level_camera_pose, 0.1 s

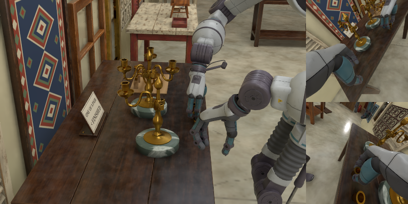R 186 703 1382, 0 100 0, -36 0 -93, 18, tips 21 36 153, 30 76 155, 6 72 154. L 194 605 975, 1 100 0, 81 -1 -59, 50, tips 21 -23 153, 30 -93 154, 6 -93 154. Camera 741, 0 43 90, 100 -1 0
R546676596500600500464500407018t500500500i500500500m500500500 L548651494501600500581499441050t500500500i500500500m500500500

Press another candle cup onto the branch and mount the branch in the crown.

R546672596500600500466500406004t502514497i499488496m500497499 Li500501500m500500501
